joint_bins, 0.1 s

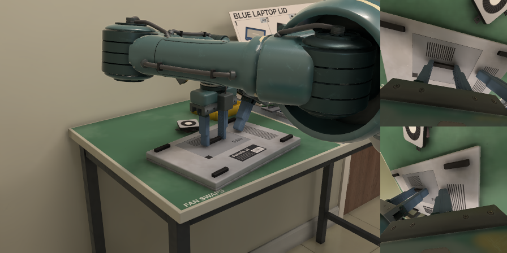R joints 78 45 -89 108 -86 59 -121, 429 -67 36, 1 51 -86, 0 -86 -51, 0. L joints 91 20 -99 98 89 -81 78, 427 29 35, 0 0 -100, 0 -100 0, 48. Torso joints 364. Base. Camera -198 721 425, 66 -65 -36, -71 -71 -2

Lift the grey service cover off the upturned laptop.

128 128 128 127 128 128 127 0 129 128 129 128 129 127 128 88 128 128 128 128
